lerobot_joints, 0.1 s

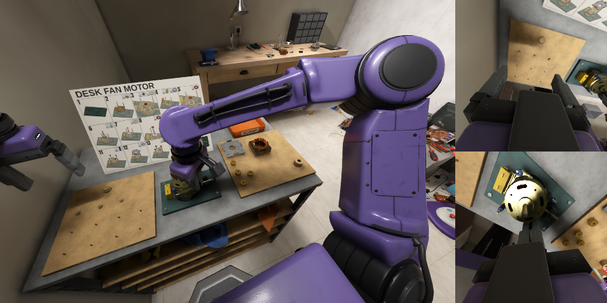R joints 142 23 59 113 -22 -84 50, 387 -42 87, 0 0 -100, 68 -73 0, 7. L joints 170 13 6 97 12 -89 34, 478 269 178, 0 0 -100, 0 -100 0, 94. Torso joints 610. Base. Head -23 46. Camera 124 -31 477, 64 -27 -72, -39 -92 0
{"right_j1.pos": 142.4, "right_j2.pos": 22.8, "right_j3.pos": 59.2, "right_j4.pos": 112.9, "right_j5.pos": -21.8, "right_j6.pos": -84.0, "right_j7.pos": 50.1, "right_grip.pos": 7, "left_j1.pos": 169.5, "left_j2.pos": 12.8, "left_j3.pos": 6.2, "left_j4.pos": 96.8, "left_j5.pos": 11.8, "left_j6.pos": -88.5, "left_j7.pos": 33.8, "left_grip.pos": 100, "t1.pos": 610.1, "forward.pos": 0.0, "left.pos": 0.0, "turn_left.pos": 0.0, "pan.pos": -23.0, "tilt.pos": 45.9}

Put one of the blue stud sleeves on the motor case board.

{"right_j1.pos": 144.1, "right_j2.pos": 23.0, "right_j3.pos": 59.9, "right_j4.pos": 111.6, "right_j5.pos": -18.8, "right_j6.pos": -86.8, "right_j7.pos": 50.0, "right_grip.pos": 0, "left_j1.pos": 169.6, "left_j2.pos": 12.8, "left_j3.pos": 6.2, "left_j4.pos": 96.9, "left_j5.pos": 11.8, "left_j6.pos": -88.5, "left_j7.pos": 33.8, "left_grip.pos": 100, "t1.pos": 610.1, "forward.pos": -0.2, "left.pos": 0.1, "turn_left.pos": 0.0, "pan.pos": -22.9, "tilt.pos": 45.9}
